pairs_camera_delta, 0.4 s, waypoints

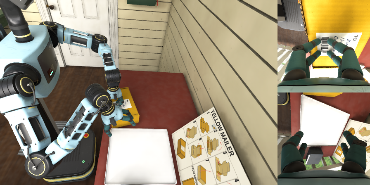R -81 147 693, 26 62 74, 92 -40 1, 100, tips 18 -59 132, 19 57 132, -19 57 132, -19 -57 132. L -144 73 947, -4 71 70, 95 -18 24, 15, tips 19 16 131, 19 -15 131, -19 -15 131, -19 16 131. Base. Camera 1594, 8 -72 -69

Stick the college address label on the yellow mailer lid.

R: position x=-1 y=+3 z=-8 rotation rx=-0.2 ry=-0.7 rz=+0.5 grip=+11 thumb thumb_x=+0 thumb_y=-6 thumb_z=+0 index index_x=+0 index_y=+9 index_z=-1 middle middle_x=+0 middle_y=+9 middle_z=-1 ring ring_x=+0 ring_y=-9 ring_z=-1 | L: position x=+21 y=+2 z=+12 rotation rx=+0.0 ry=-0.1 rz=+0.1 grip=+1 thumb thumb_x=+0 thumb_y=-1 thumb_z=+0 index index_x=+0 index_y=-1 index_z=+1 middle middle_x=+0 middle_y=-1 middle_z=+1 ring ring_x=+0 ring_y=+0 ring_z=+0 | base forward=+0 left=+0 turn_left=+0.0
